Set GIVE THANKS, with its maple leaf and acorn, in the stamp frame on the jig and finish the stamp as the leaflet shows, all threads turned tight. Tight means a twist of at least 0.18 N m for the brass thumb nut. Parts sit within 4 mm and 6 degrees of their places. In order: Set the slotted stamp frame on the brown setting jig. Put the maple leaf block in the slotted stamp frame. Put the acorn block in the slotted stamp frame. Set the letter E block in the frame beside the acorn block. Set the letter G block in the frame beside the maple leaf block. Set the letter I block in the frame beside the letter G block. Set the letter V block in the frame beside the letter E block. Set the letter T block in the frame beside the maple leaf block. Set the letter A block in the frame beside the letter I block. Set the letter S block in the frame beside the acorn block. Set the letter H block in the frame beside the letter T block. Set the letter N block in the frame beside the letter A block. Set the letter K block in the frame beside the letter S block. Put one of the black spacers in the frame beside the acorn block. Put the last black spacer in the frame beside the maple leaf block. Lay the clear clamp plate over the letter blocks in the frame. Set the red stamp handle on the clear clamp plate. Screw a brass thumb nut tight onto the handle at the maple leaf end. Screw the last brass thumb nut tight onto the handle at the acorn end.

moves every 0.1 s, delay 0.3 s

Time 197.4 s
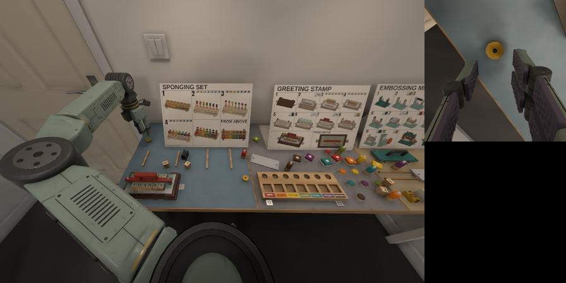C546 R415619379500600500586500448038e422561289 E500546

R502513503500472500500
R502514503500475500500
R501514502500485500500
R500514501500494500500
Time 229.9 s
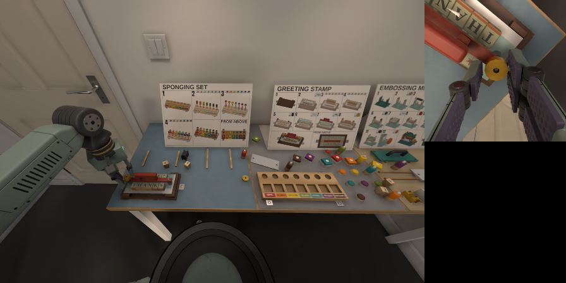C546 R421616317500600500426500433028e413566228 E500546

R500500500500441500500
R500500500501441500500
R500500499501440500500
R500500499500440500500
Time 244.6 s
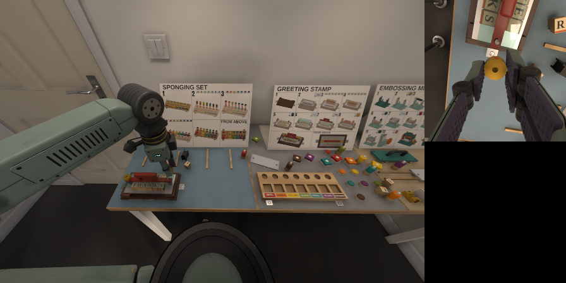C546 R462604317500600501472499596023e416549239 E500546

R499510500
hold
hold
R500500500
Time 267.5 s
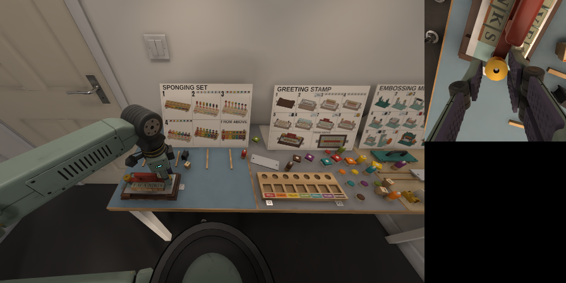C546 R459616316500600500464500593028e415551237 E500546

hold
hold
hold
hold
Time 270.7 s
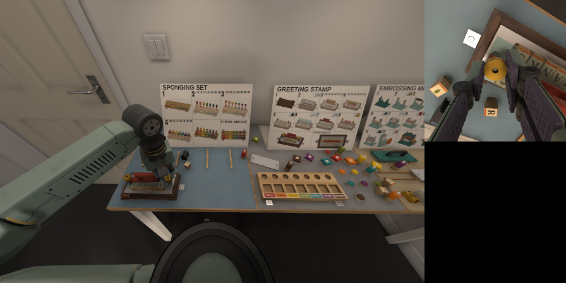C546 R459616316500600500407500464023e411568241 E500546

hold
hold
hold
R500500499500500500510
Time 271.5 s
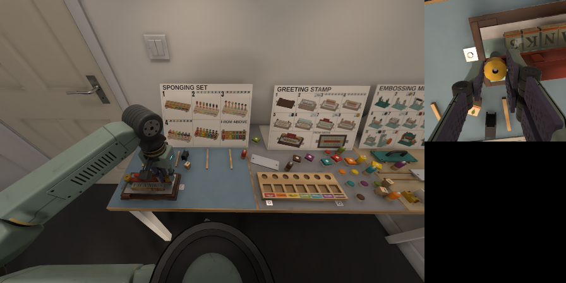C546 R459616316500600500402500517025e411570242 E500546

R500500501500482500500
R500500500500467500500e502487496
R500500500500452500500
R500500500500444500500
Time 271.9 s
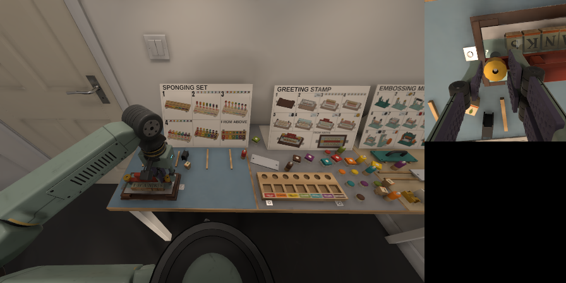C546 R459616316500600500401500510028e411570242 E500546

R500500500500441500500e505476493
R500500500500440500500
R500499500501441500500
R500500500501442499500
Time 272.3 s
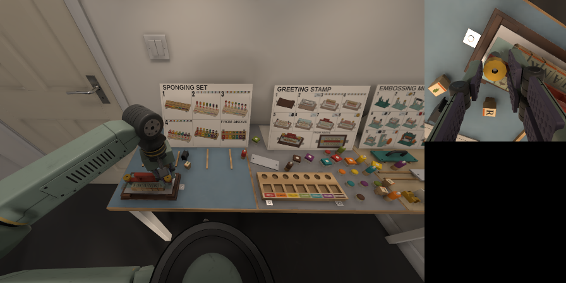C546 R459616316500600500418500443028e412563240 E500546

R500500500500441499500e504487495
R500500500500440500500e503491499
R500500500500441500500e501498500
R500500500500441500500e500499499
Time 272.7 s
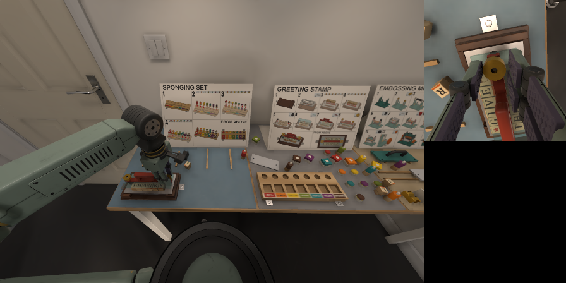C546 R459616316500600500491500400028e415553238 E500546

R500500500500440500500e499502499
R500500500500441500500e501497499
R500500500500441500500e499501499
R500499500500441500500e500499499
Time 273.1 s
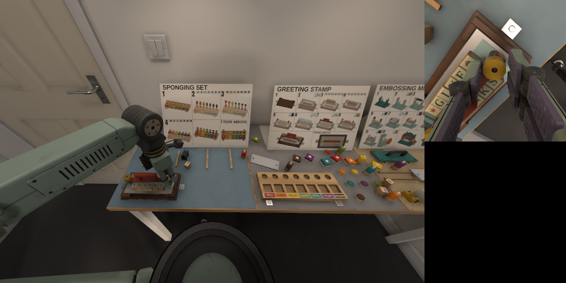C546 R459616316500600500571500429028e416551237 E500546

R500500500500441500500e498504499
R500500500500440500500e501497499
R500500500500441500500e499502500
R500500500500440500500e501497499
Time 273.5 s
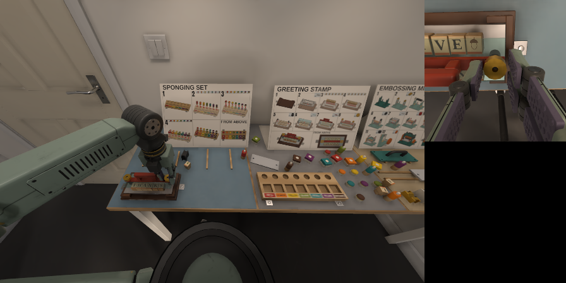C546 R459616316500600500600500508028e416551237 E500546

R500501500500440500500e499502500
R500501500500441500500e501497499
R501501500500442500500e499502500
R500500500500448500500e500499500
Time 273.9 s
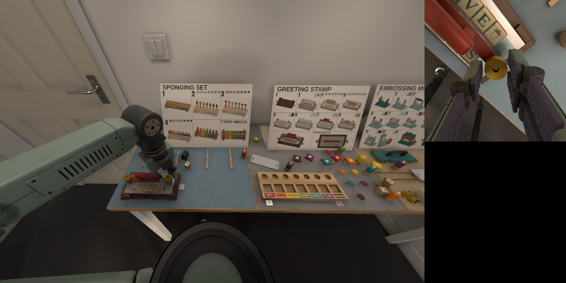C546 R459616316500600500557500582028e416551237 E500546

R500500500500459500500
R500501500500473500500
R500501500500488500500
R500500500
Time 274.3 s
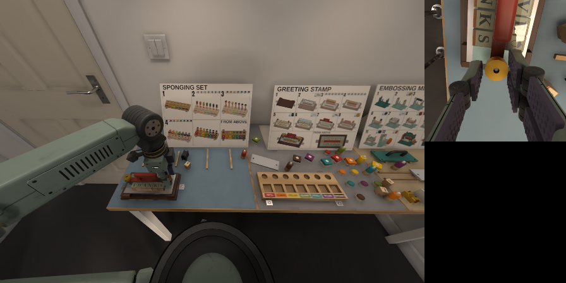C546 R459616316500600500482500598028e416551237 E500546

hold
hold
R500500500500500500486
hold
hold
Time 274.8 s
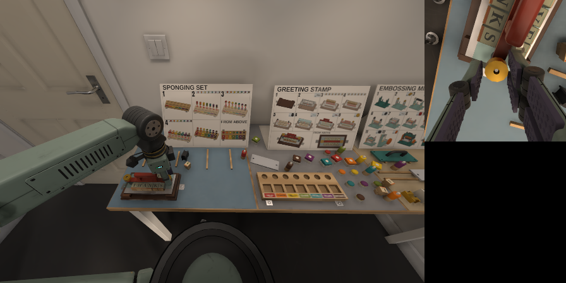C546 R459616316500600500465500594028e417548237 E500546

hold
hold
hold
hold
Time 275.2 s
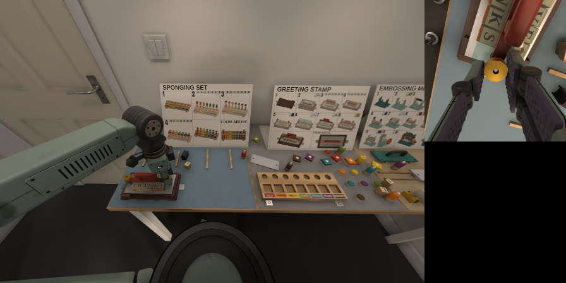C546 R459616316500600500465500594024e417548237 E500546

hold
R500500499500506500500
R500500499500517500500
R500500499500532500500
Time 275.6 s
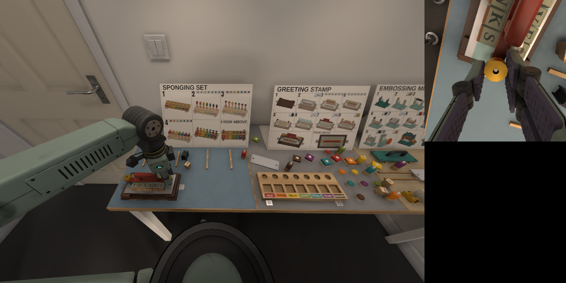C546 R459617316500600500465500594023e417548237 E500546

R500500499500545500500
R500500499500554500500e492526504
R500500499499557500500
R500500499499557500500
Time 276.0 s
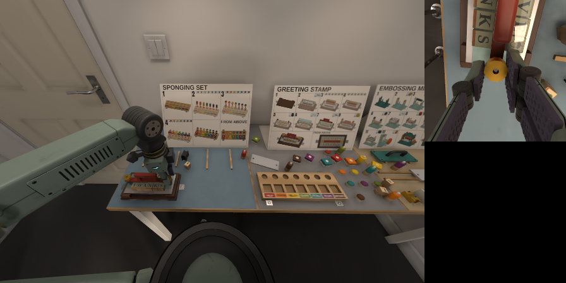C546 R459616316500600501497499600023e416551237 E500546

R501500499500557500500
R501500499500556500500
R501500499500558500500
R500500499499558500500e497515504
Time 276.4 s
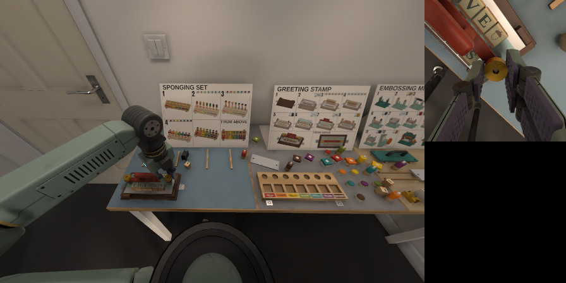C546 R459616316500600500571500571023e413560239 E500546

R500500499499558500500e499504502
R500500499500556500500
R501500499500557500500e500499499
R501500499500558500500e500499499
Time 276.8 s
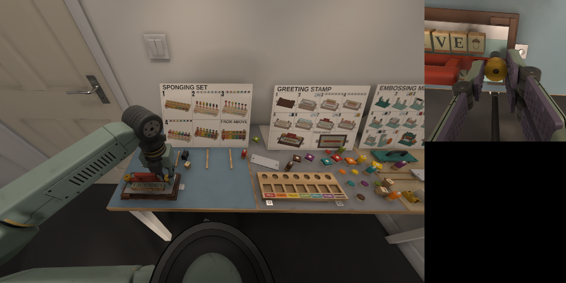C546 R459616317500600500600500495023e411568241 E500546

R500500499500557500500
R500500499500557501500e500498499
R500500499499557501500
R500500499500556501500e500500500
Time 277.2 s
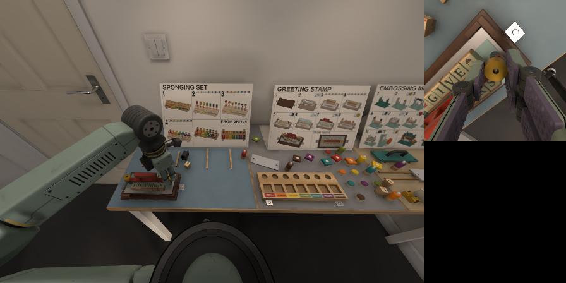C546 R459616317500600501564500423023e411568241 E500546

R500500499500557500500e501497499
R500500499500557500500
R500500499500558500500e501499501
R500500499500551500500e501496499
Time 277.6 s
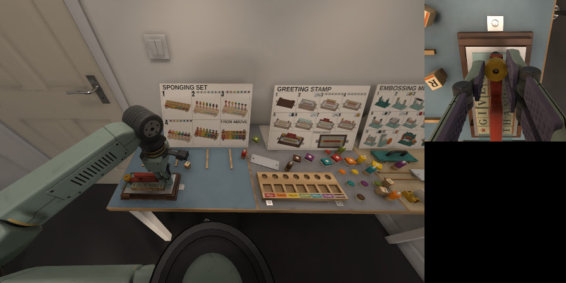C546 R459616317500600501488500401023e411569241 E500546

R500500498500540500500
R500500499500530500500
R500500499499523500500
R500500499499518500500e500497500
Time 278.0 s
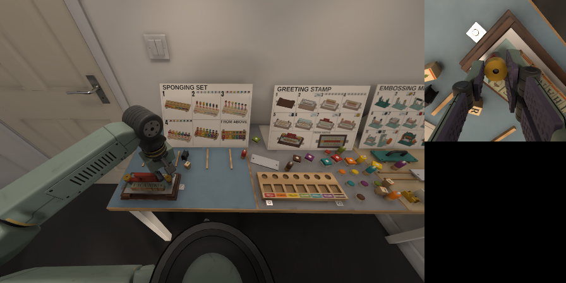C546 R459616317500600500423501436023e411569241 E500546

R500500499500514500500e502487496
R499500499500510501500e502486496
R499500499500506501500
hold
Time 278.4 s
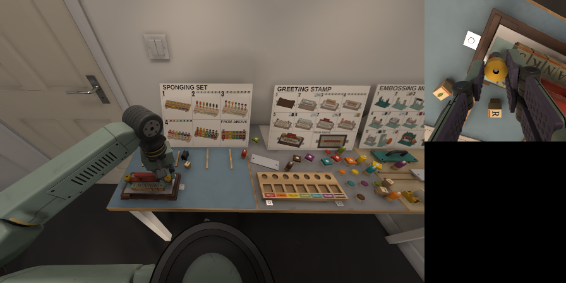C546 R459617317501600500408501462023e411570242 E500546

hold
R500500499500507500500
R499500499500513500500
R499500499500514500500
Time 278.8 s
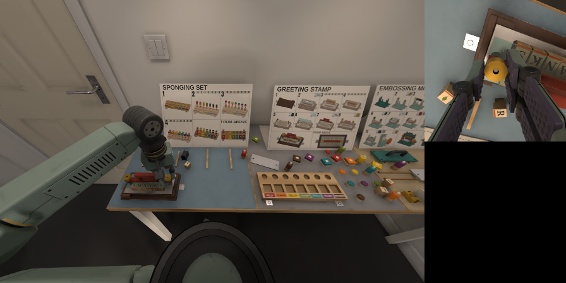C546 R459617317500600500405500468023e411567241 E500546

R499500499499511500500
hold
R500500500500503500500
hold
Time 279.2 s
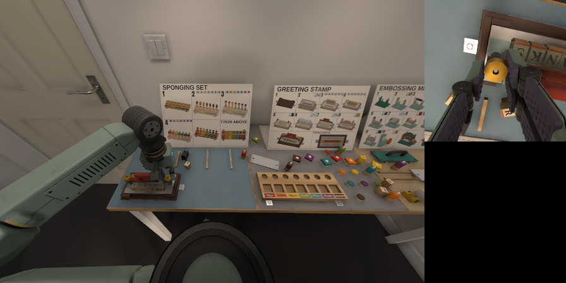C546 R459617316500600500402500483023e411569241 E500546

hold
R500500500500509500500
R500500500500516500500
R500500500500517500500
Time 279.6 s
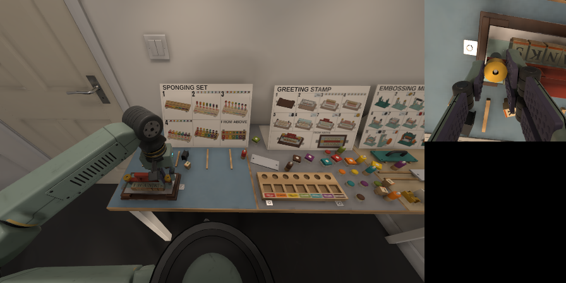C546 R459617316500600500401500486023e411569241 E500546

R500500500500515500500
R500500500500509500500
R500500500500504500500
hold
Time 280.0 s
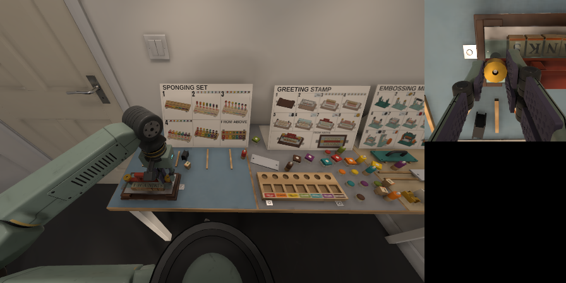C546 R459617316500600500400500502023e411571242 E500546

hold
R500500500500501500510
R500500500500501500505
hold
hold
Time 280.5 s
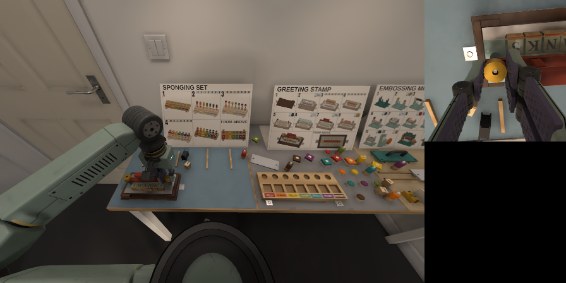C546 R459617316500600500400500510023e411572242 E500546

hold
hold
R500488500
R500475500500500500532
R500461500e504473501
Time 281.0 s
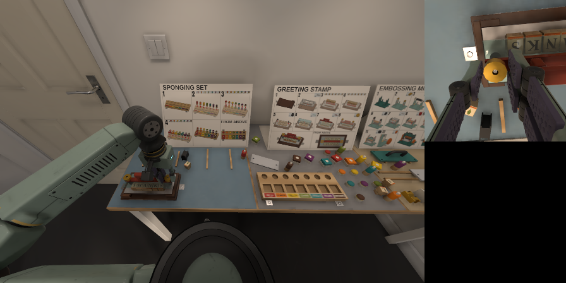C546 R459617316500600500401500511028e411572242 E500546

R499455500e508458494
R490458500e509463490
R479468501e505482488
R463480501e502498487
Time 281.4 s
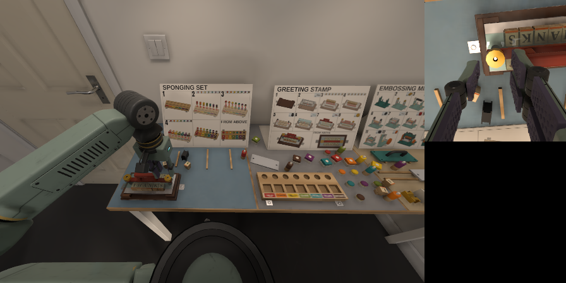C546 R459605316500600500401500511038e411566242 E500546

R451490501
R448494501e502500483
R451495500e505491483
R460496500e504493489
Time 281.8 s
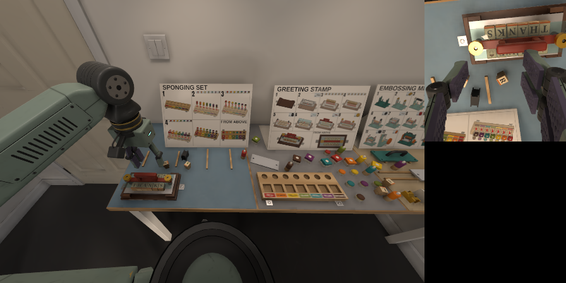C546 R448592316500600500401500511060e414556237 E500546

R471498500e499506497
R485500501e497509501
hold
R500500500
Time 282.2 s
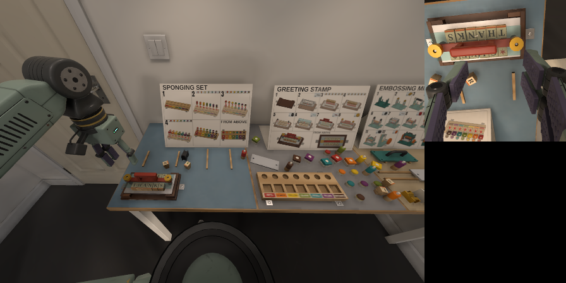C546 R429590316501600500401501511060e415555231 E500546

hold
hold
hold
hold
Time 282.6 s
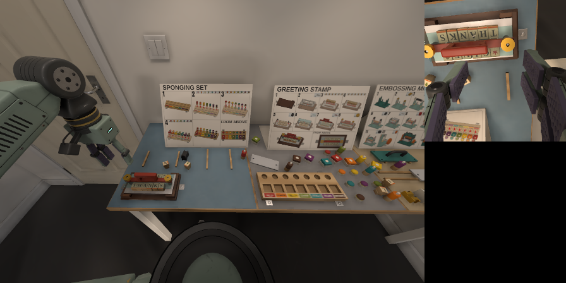C546 R427590316500600500401500511060e414558232 E500546

hold
hold
hold
hold
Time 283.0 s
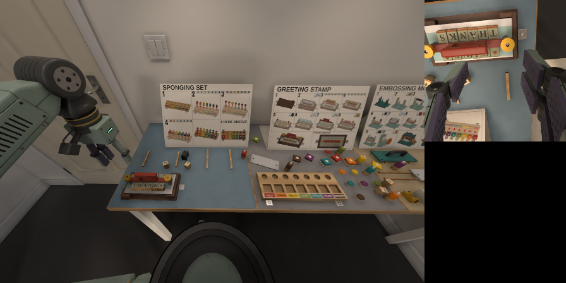C546 R427590316500600500401500511060e414558232 E500546

hold
hold
hold
hold
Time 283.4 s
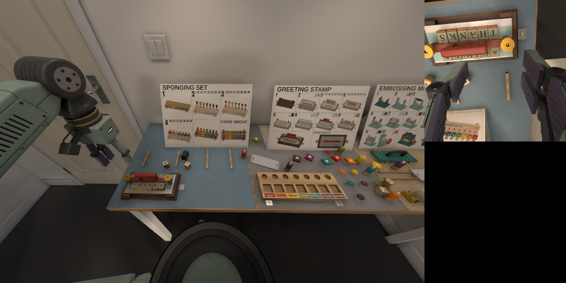C546 R427590316500600500401500511060e414558232 E500546

done
